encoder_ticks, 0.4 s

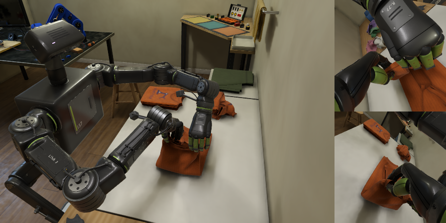R joints 86 29 -75 99 100 -64 -18, 444 19 142, 0 7 -100, 7 99 7, 0, tips 16 43 122, 21 59 126, 4 58 125, -13 53 122, -27 54 109. L joints 92 16 -80 60 113 -78 -50, 553 9 142, -1 5 -100, 7 100 5, 0, tips 17 -44 122, 22 -60 126, 4 -57 125, -13 -54 121, -28 -55 109. Torso joints 322. Base. Camera 649 -694 776, -23 80 -56, 96 27 -2
3023,2382,1196,3172,3191,1319,1838,0,16,43,122,21,59,126,4,58,125,-13,53,122,-27,54,109,3095,2229,1137,2728,3328,1158,1475,0,17,-44,122,22,-60,126,4,-57,125,-13,-54,121,-28,-55,109,322,0,0,2048

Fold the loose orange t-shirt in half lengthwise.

3026,2276,1177,3105,3156,1355,1874,0,17,59,115,20,45,121,4,51,122,-12,53,121,-27,54,109,3087,2307,1148,2757,3322,1117,1437,0,17,-58,116,21,-48,121,4,-52,122,-13,-54,121,-28,-55,109,326,0,0,2048
